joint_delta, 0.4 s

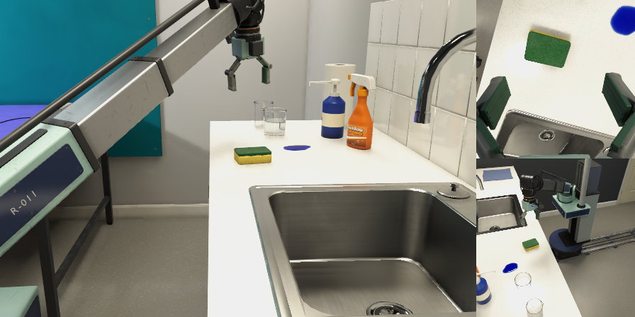R joints -50 116 204 254 3 -107 115, 592 672 1115, 6 14 -99, 89 43 12, 96. Torso joints 454. Base. Camera 442 -538 1266, 9 96 -28, 100 -10 0

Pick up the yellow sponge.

R472487487486409519327500 B500500500
